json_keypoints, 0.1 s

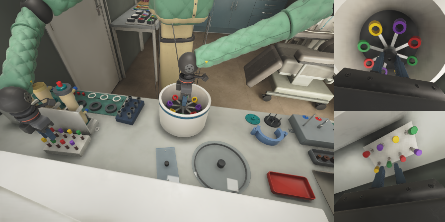R 718 -661 880, 0 1 -100, 40 92 1, 26. L 574 -56 905, 0 0 -100, 98 -17 0, 29. Base. Camera 1141 -199 1429, -69 7 -72, 9 100 1
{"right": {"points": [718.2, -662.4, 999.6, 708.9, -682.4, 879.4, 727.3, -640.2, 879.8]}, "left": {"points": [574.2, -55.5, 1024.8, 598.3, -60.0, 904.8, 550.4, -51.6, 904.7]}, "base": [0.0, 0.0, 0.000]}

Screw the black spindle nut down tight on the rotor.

{"right": {"points": [718.4, -662.2, 999.6, 709.0, -682.3, 879.4, 727.4, -640.0, 879.8]}, "left": {"points": [574.4, -54.9, 1024.6, 582.3, -60.9, 904.6, 566.6, -48.0, 904.6]}, "base": [0.0, -0.1, 0.000]}
